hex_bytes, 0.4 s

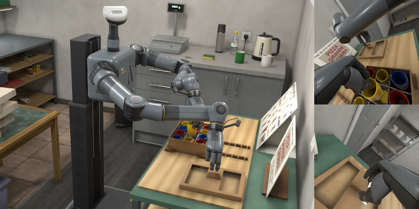R 278 778 1299, 0 100 0, -22 0 -97, 38, tips 17 19 123, 26 74 125, 6 74 125, -13 41 66. L 217 745 1600, -3 100 -6, -45 4 89, 0, tips 16 -40 123, 24 -52 124, 6 -52 124, -13 -42 57. Base. Camera 878, 2 37 93, 100 -5 0

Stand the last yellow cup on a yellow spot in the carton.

8078148548067F68AF997800800800800800800800800800800800800800800800800800800FFF8008008008008107FD8007F48087FD7EA7ED800800800
